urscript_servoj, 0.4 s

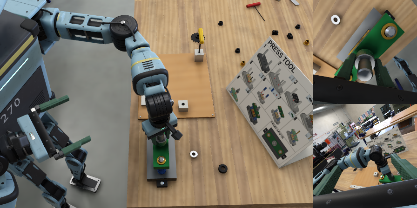R joints 61 31 -16 137 -114 68 36, 410 -86 455, 55 83 -9, 77 -55 -33, 110. L joints 102 17 -97 69 92 -83 -169, 561 103 134, 1 0 -100, -64 -76 -1, 42. Torso joints 503. Base. Camera 771 -382 1102, -24 52 -82, 93 38 -3
servoj([1.0666, 0.5373, -0.2710, 2.3833, -1.9945, 1.1901, 0.6356]) # right
rq_move(0) # right
servoj([1.7722, 0.3038, -1.6910, 1.2024, 1.6075, -1.4546, -2.9446]) # left
rq_move(159) # left
set_torso([0.503])
set_base([0.000, 0.000, 0.0000])

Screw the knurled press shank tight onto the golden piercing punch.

servoj([1.0671, 0.5376, -0.2709, 2.3842, -1.9948, 1.1907, 0.6367]) # right
servoj([1.7732, 0.3061, -1.6902, 1.2083, 1.6071, -1.4553, -2.9459]) # left
rq_move(124) # left
